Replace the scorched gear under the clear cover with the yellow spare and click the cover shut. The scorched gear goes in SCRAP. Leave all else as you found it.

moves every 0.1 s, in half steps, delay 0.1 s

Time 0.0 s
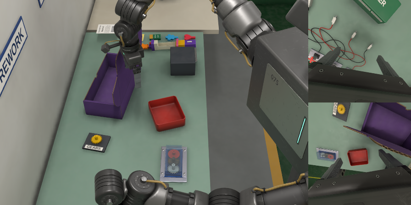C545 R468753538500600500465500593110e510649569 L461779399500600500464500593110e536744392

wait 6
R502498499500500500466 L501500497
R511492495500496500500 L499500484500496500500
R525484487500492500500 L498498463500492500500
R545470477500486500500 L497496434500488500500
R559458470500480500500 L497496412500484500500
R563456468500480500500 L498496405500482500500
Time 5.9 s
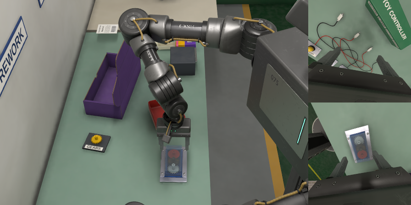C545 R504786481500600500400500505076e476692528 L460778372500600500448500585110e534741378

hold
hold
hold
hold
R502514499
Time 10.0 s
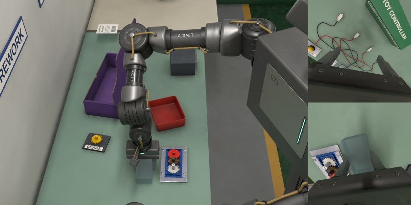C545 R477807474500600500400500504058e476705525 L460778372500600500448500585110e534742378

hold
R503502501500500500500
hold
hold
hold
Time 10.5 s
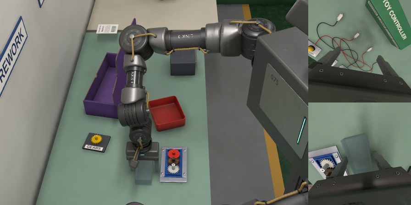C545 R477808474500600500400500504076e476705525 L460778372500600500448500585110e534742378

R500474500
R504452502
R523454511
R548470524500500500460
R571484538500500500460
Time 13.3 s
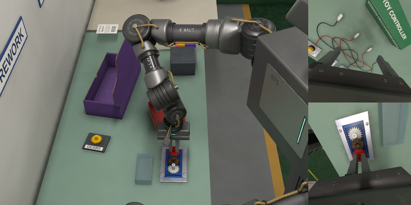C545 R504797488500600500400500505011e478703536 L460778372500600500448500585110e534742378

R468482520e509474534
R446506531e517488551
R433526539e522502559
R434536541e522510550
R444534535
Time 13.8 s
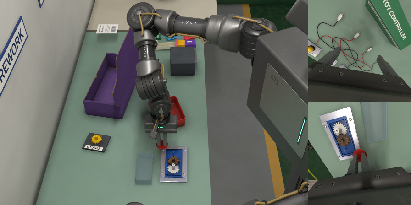C545 R490798496501600500400501505011e483699548 L460778372500600500448500585110e534742378

R460532523
R473530514
R486524508
R498518504498500501516
R500510500
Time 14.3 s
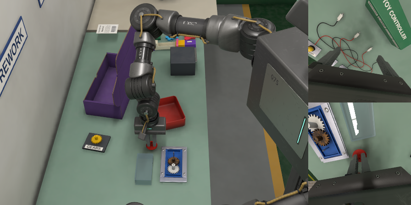C545 R483806500500600500400500505015e484702551 L460778372500600500448500585110e534742378

hold
hold
hold
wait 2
R502484499
R505470497
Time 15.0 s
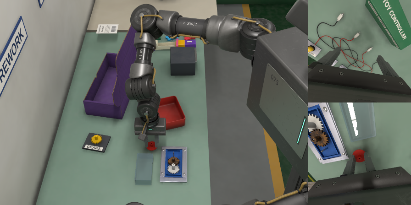C545 R483806500500600500400500505027e485702552 L460778372500600500448500585110e534742378

R517468482
R534476465
R554484447
R568490435e469506423
R566498436e469506411
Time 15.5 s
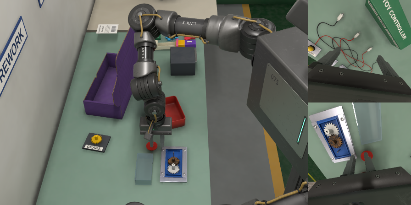C545 R492799492500600499400500505027e480701542 L460778372500600500448500585110e534742378

R557502444e476512416
R541510463
R525520480
R509524492
R502520499
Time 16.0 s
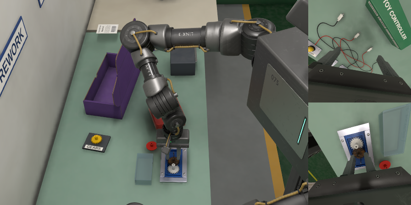C545 R504802481500600500400500505027e477706528 L460778372500600500448500585110e534742378

R500512500
hold
hold
R500498500500500500473
hold
hold
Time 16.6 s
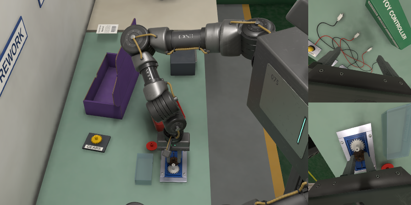C545 R504804481500600500400500505027e477707528 L460778372500600500448500585110e534742378

hold
hold
hold
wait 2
R500488500
R500474500
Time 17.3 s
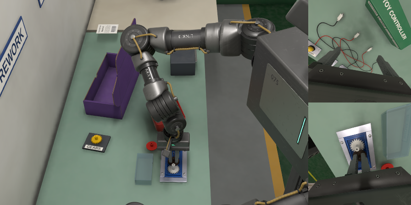C545 R504804481500600500400500505011e477707528 L460778372500600500448500585110e534742378

R500460500
R502454503
R499462522
R495474545
R492486575
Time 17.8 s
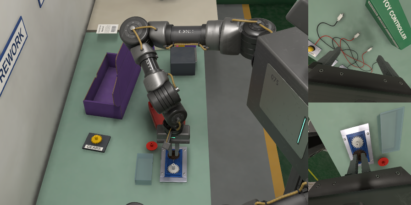C545 R503794484500600500400500505011e477699534 L460778371500600500448500585110e534742378

R491494595
R490496602e555486619
R491496604
R490498602
R489498601
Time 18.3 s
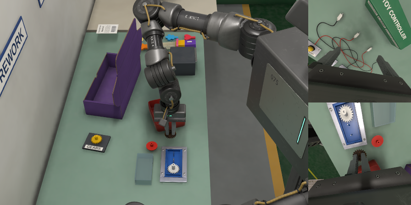C545 R501793509500600499400500505011e494696566 L460778372500600500448500585110e534742378

R491498600
R490498598
R492498585
R493498568
R494498548
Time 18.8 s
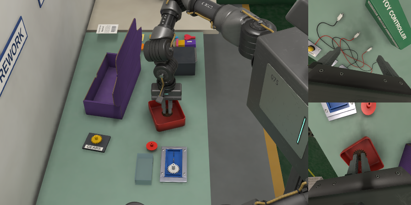C545 R498792534500600499400500505011e516695587 L460778372500600500448500585110e534742378

R497498530
R500498514
hold
hold
hold
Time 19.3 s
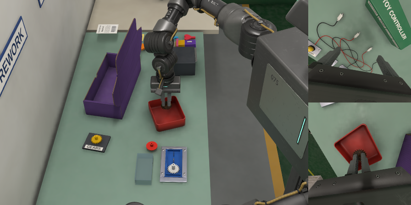C545 R498792540500600500400500505011e520695590 L460778372500600500448500585110e534742378

hold
R500522500
R500544500
R500554500
R500552500
R500538500
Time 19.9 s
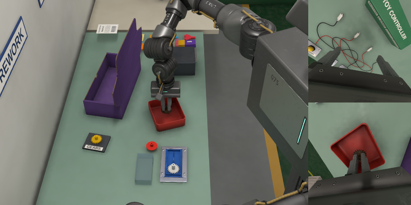C545 R498801540500600500400500505011e516698587 L460778372500600500448500585110e534742378

R500524500500500500516
R502512499
hold
hold
hold
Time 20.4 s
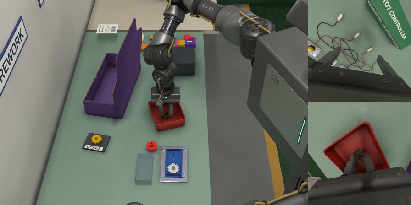C545 R498806540500600500400500504027e515699586 L460778372500600500448500585110e534742378

hold
R500488500
R500478500
R500466500
R498458497
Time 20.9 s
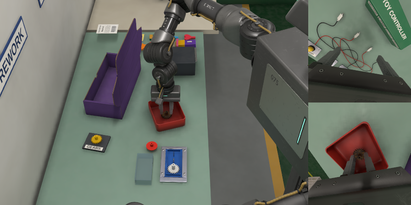C545 R498801540500600500400500505027e517698587 L460778372500600500448500585110e534742378

R485450483
R469444465
R451440448e446478463
R439438436e432470451
R435438432
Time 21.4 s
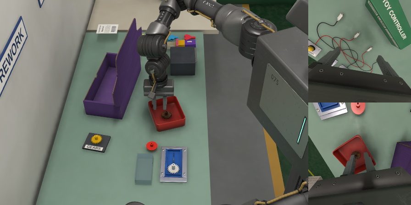C545 R488786530500600500400500505027e508693581 L460778372500600500448500585110e534742378

R432440432
R429444435e439460436
R426448438e442452430
R420452439e448448427
R417460441e453456428
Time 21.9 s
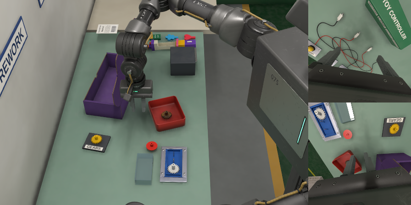C545 R468772513501600500400501505027e492681564 L460778372500600500448500585110e534742378

R411472452e459468429
R411488463e463484433
R414510478
R418528492
R422550511
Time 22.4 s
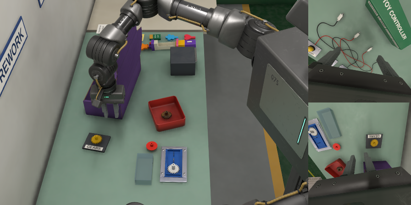C545 R445770504501600500400501505027e482679546 L460778372500600500448500585110e534742378

R429568523
R445582525
R460586523
R476574515
R489562509
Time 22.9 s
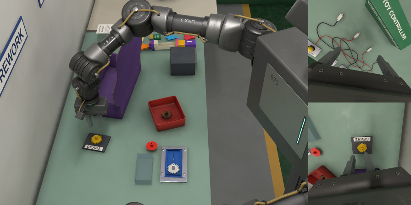C545 R431790509501600500400501504027e478692537 L460778372500600500448500585110e534742378

R496546505
R499528503
R500514500
hold
hold
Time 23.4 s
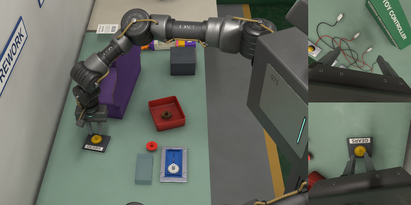C545 R431797509500600500400500505027e477697535 L460778372500600500448500585110e534742378

hold
hold
R499516498
R497534495
R497538495
R497528499 L500500500
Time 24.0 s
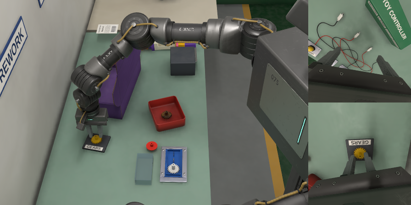C545 R430803509501600500400501504027e477700532 L460778372500600500448500585110e534742378

R501514502
hold
hold
R499500498501500502473
R499500498
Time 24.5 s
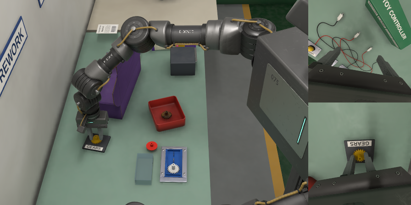C545 R430804509500600500400500505027e477702532 L460778372500600500448500585110e534742378

hold
hold
hold
hold
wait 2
R500480500
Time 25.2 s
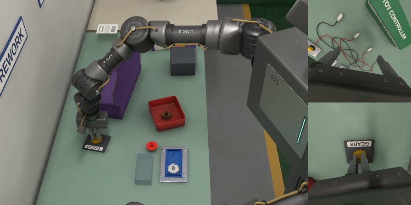C545 R430804509500600500400500505011e477702532 L460778372500600500448500585110e534742378

R502458499
R505440492500496500500
R508434483499494498500
R516442457499494498500
R526460435500492500500e495468480 Le500500500
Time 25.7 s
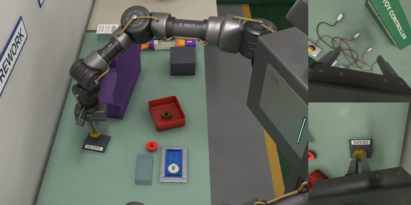C545 R432790504500600499400500501011e477693535 L460778372500600500448500585110e534742378

R537480423502492499500
R552494425502492499500
R572504437500492500500
R588506448497492499500
R599506462499490498500
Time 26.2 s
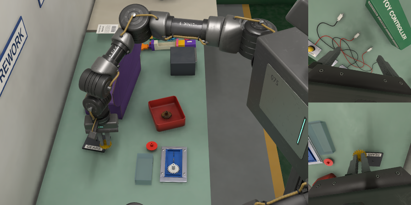C545 R448788486500600500400500494011e476691532 L460778372500600500448500585110e534742378

R605506472499490498500e503500512 Le500500500
R608504480500490500500
R611504485500492500500
R610506491499492498500
R606506493501490497500
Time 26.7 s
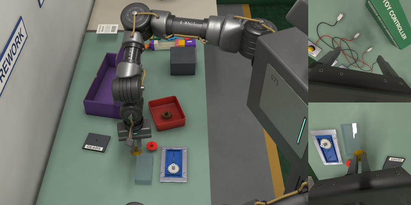C545 R476790481499600500401499485011e477692535 L460778372500600500448500585110e534742378

R601506496501490497500e495506484
R593504499500492500500
R582504499500494500500
R568508500501494497500
R548514501501496497500
